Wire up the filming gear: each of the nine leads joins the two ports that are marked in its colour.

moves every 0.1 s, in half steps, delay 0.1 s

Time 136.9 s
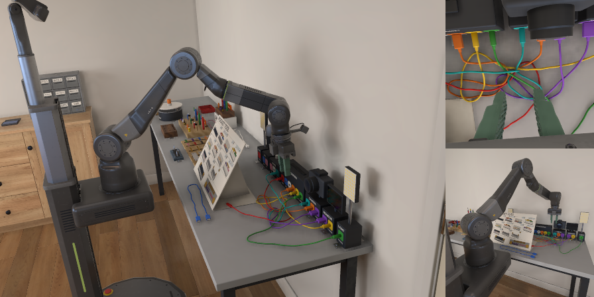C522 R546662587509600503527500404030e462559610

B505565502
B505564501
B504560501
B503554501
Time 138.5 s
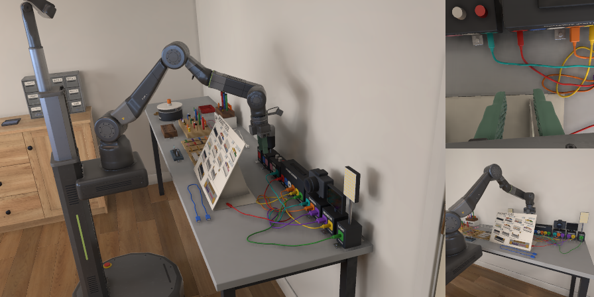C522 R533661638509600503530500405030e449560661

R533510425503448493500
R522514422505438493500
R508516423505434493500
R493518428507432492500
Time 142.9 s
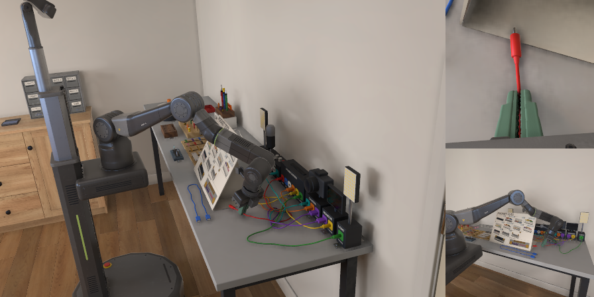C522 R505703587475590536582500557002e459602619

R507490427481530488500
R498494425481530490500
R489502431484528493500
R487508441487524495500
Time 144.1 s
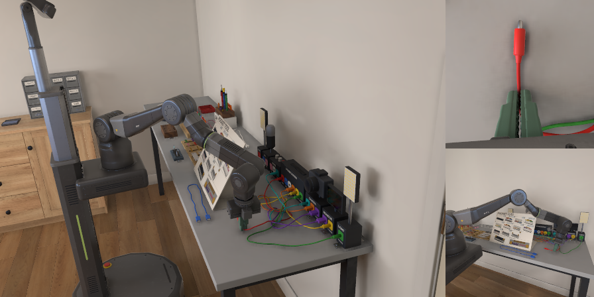C522 R504704562494597522596500527002e453601609

hold
hold
hold
hold
hold
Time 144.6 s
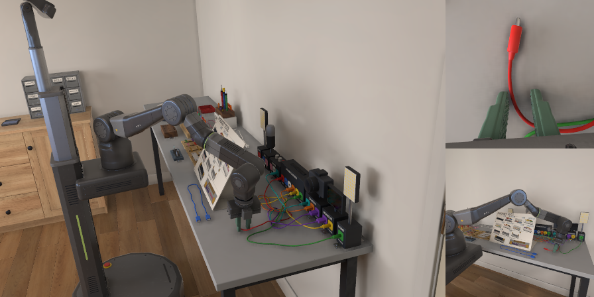C522 R504704562494597522596500527024e453601609

R498494502
R497486503
R495468507
R493452516
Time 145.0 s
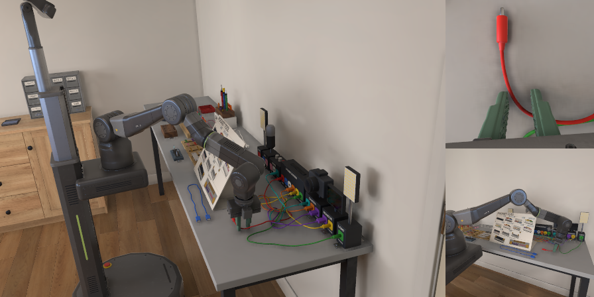C522 R504703562494597522596500527024e452601609

R489448533500494500500
R482458551500490500500
R478478562500492500500
R479494564
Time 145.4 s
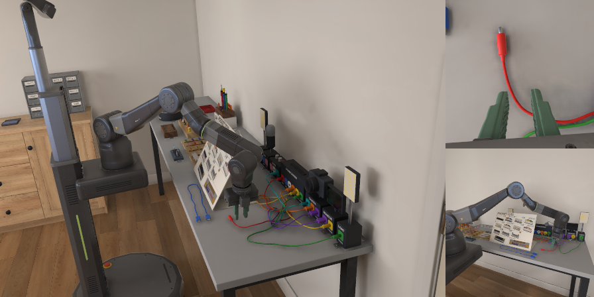C522 R502694568494597521595500530024e450589614

R486500542
R493498516
hold
hold
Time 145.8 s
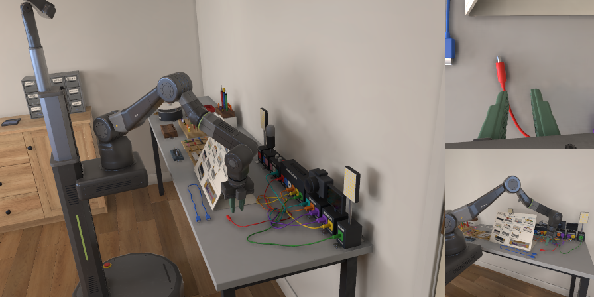C522 R500693577493597521595500532024e450582618

R484504510500498500500
R467512517500494500500
R459512521500494500500
R463514520500494500500
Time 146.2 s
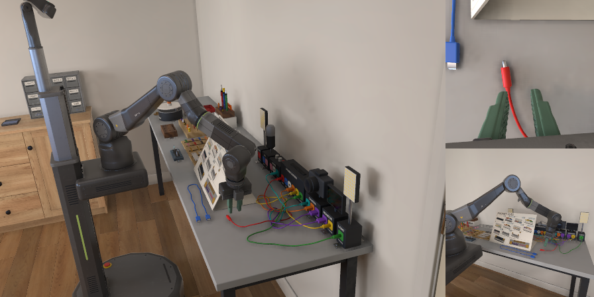C522 R497695579493597521594500534024e449581619

R478520513
R491526506
R496528501
R498526500
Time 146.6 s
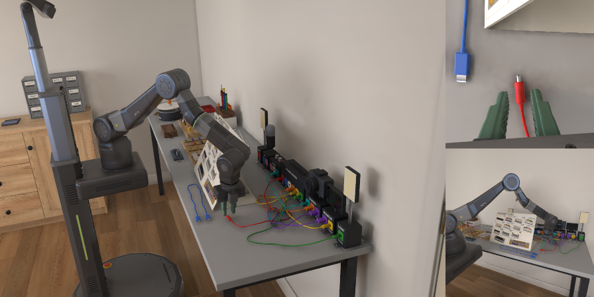C522 R492699582492597521593500536024e448580619

R498520500
R498514500
hold
R498500500
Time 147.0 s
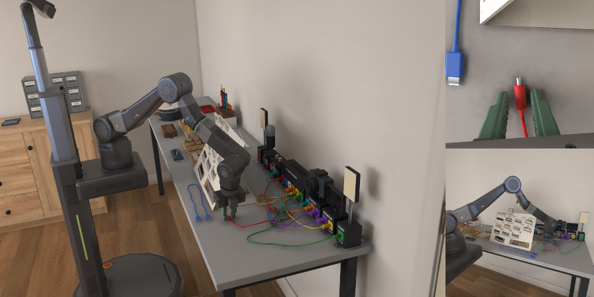C522 R492704582492597521593500536024e450583618

hold
R498498502
R498498502498500500476
hold
R498498500
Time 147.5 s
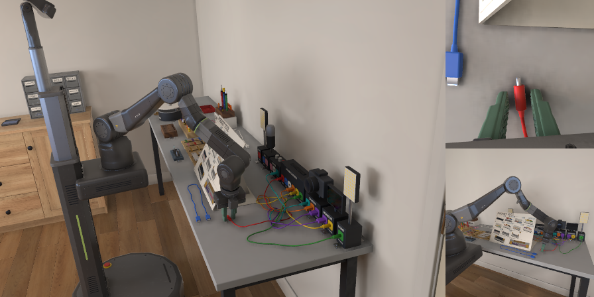C522 R492705582492597521593500536024e450583618

hold
hold
hold
hold
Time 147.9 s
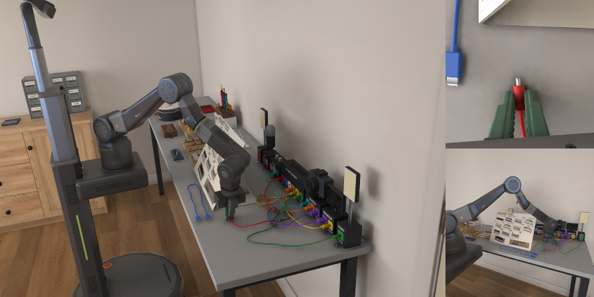C522 R492705582492598521593500536011e450583618

hold
R500472502500502498500
R507446503500506498500
R535428511500516500500
R570428520498528500500
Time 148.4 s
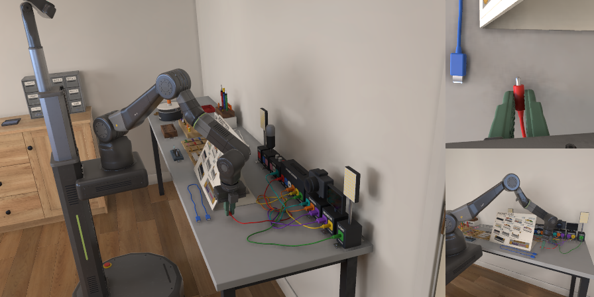C522 R493697582493598521595500533010e448579619

R596444529498534498500
R606464539498536498500
R607480549498536498500
R602488558496536499500
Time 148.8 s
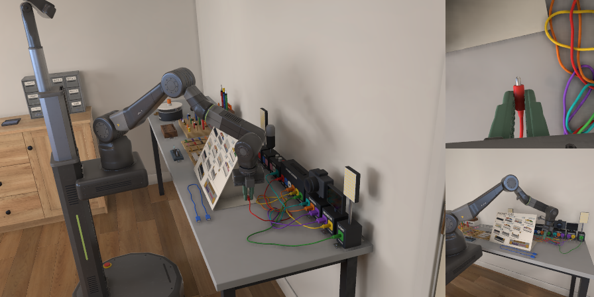C522 R515687588498598520600500508010e452580626

R591492573496536499500
R576494588498536498500
R555494603498536498500
R534496611496538501500
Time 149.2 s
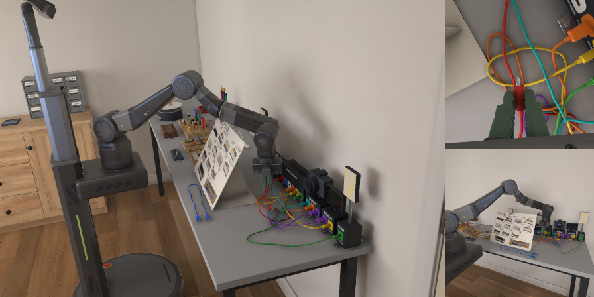C522 R533686605503598517598500481010e460585636

R515498617496538501500
R501500618496536501500
R489500619498536500500
R481500614498534500500
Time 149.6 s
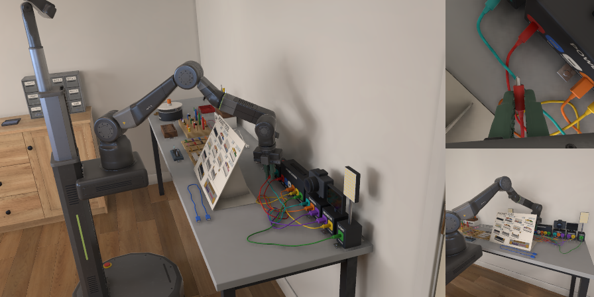C522 R537686630507599512589500455010e461578651

R481500592498528502500
R482500569498520502500
R484502559498518502500
R483500557500516500500
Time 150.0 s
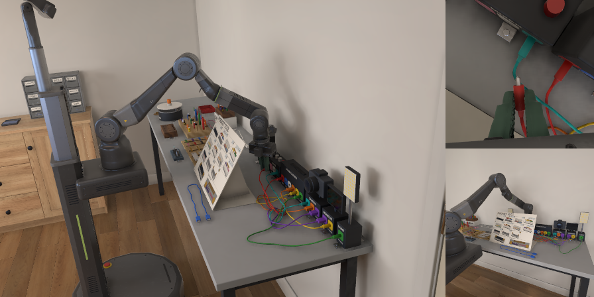C522 R533687649508599510579500438010e458572663

R485500552500514500500
R485498544500512500500
R484498540498512502500
R484498540498512502500
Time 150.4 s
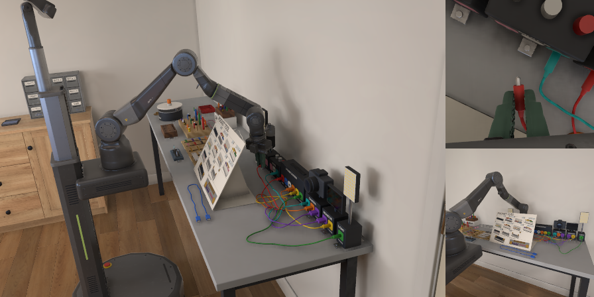C522 R530687659508599508572500431010e456569670

R485500536500514500500
R486500532500512500500
R490500519500508502500
hold
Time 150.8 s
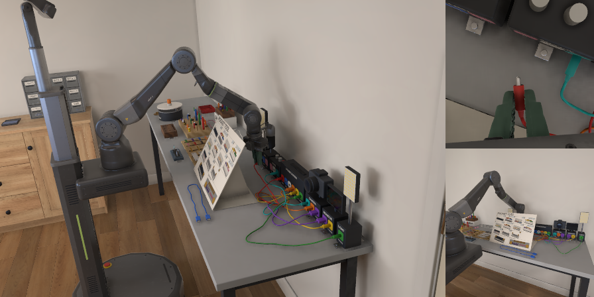C522 R528688666508599507565500424010e455567674

R498498502
hold
hold
hold
R502500526500506498500
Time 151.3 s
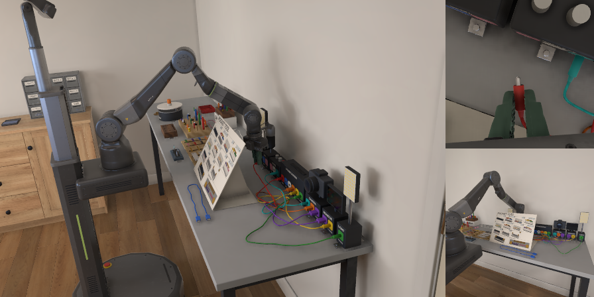C522 R528688667508599507565500424010e455567675

R505504552500512498500
R501506563500516498500
R497508562502518498500
R493508561502518498500
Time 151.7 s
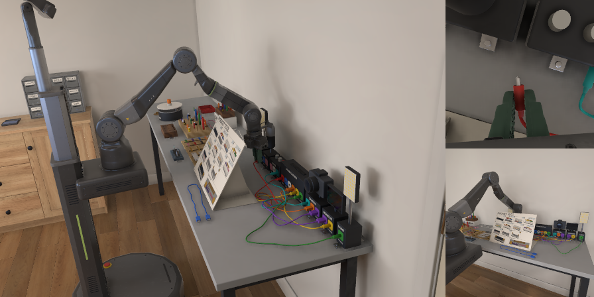C522 R529689675509599506559500419010e455568680

R491510561502518498500
R486510560503518497500
R484508559505518495500
R482506557505518493500
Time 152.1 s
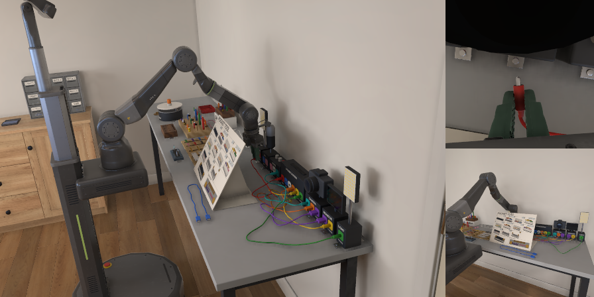C522 R527691688512599506548500412010e454568688

R482506557503518493500
R482506551503516493500
R483504543503514495500
R484502538503512495500
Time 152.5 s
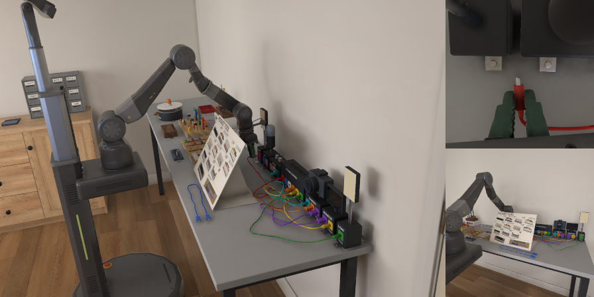C522 R524693700517598506536500407010e451566695

R485504536501512496500
R492514528501510496500
R497522517502506498500
R501516506
